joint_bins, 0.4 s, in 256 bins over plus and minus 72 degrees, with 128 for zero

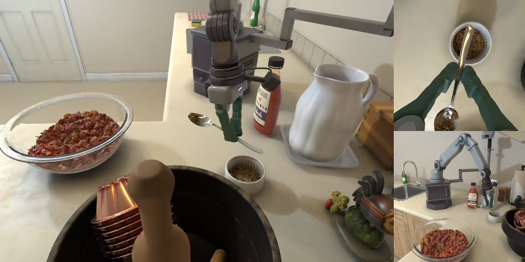R joints -35 51 96 21 30 97, 361 302 116, -4 19 -98, 98 19 0, 7. Camera 732 530 432, -60 -54 -59, -67 74 1

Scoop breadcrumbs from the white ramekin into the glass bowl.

147 117 142 132 129 103 0
